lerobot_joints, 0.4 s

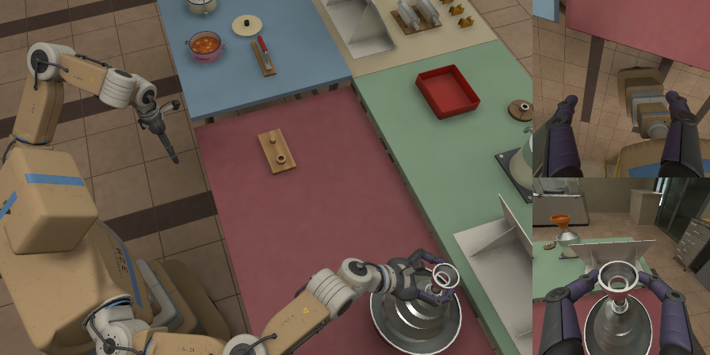R joints 117 49 -102 57 -45 -28 -156, 670 -596 1180, 81 -46 -36, -50 -87 0, 50, tips 0 -38 146, 0 29 146. L joints 138 20 -107 99 -84 41 -107, 374 186 1073, 2 0 -100, -3 -100 0, 126, tips 0 75 146, 0 -74 147. Torso joints 447. Base. Camera 207 -609 2153, 27 41 -87, 80 -60 -3
{"right_j1.pos": 117.5, "right_j2.pos": 49.2, "right_j3.pos": -101.7, "right_j4.pos": 57.1, "right_j5.pos": -45.3, "right_j6.pos": -27.8, "right_j7.pos": -156.3, "right_grip.pos": 40, "right_thumb_x.pos": 0.0, "right_thumb_y.pos": -37.9, "right_thumb_z.pos": 145.7, "right_index_x.pos": 0.0, "right_index_y.pos": 28.9, "right_index_z.pos": 146.2, "left_j1.pos": 138.2, "left_j2.pos": 20.0, "left_j3.pos": -107.4, "left_j4.pos": 98.5, "left_j5.pos": -83.7, "left_j6.pos": 40.9, "left_j7.pos": -107.2, "left_grip.pos": 100, "left_thumb_x.pos": 0.0, "left_thumb_y.pos": 74.6, "left_thumb_z.pos": 146.0, "left_index_x.pos": 0.0, "left_index_y.pos": -74.1, "left_index_z.pos": 146.5, "t1.pos": 446.6, "forward.pos": 0.0, "left.pos": 0.0, "turn_left.pos": 0.0}

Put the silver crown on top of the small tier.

{"right_j1.pos": 112.0, "right_j2.pos": 52.0, "right_j3.pos": -103.5, "right_j4.pos": 60.6, "right_j5.pos": -37.9, "right_j6.pos": -29.3, "right_j7.pos": -155.9, "right_grip.pos": 28, "right_thumb_x.pos": 0.0, "right_thumb_y.pos": -11.6, "right_thumb_z.pos": 138.8, "right_index_x.pos": 0.0, "right_index_y.pos": -7.2, "right_index_z.pos": 132.2, "left_j1.pos": 138.2, "left_j2.pos": 20.1, "left_j3.pos": -107.4, "left_j4.pos": 98.6, "left_j5.pos": -83.7, "left_j6.pos": 40.9, "left_j7.pos": -107.3, "left_grip.pos": 100, "left_thumb_x.pos": 0.0, "left_thumb_y.pos": 74.6, "left_thumb_z.pos": 146.0, "left_index_x.pos": 0.0, "left_index_y.pos": -74.1, "left_index_z.pos": 146.5, "t1.pos": 446.6, "forward.pos": -0.1, "left.pos": -0.1, "turn_left.pos": 0.0}
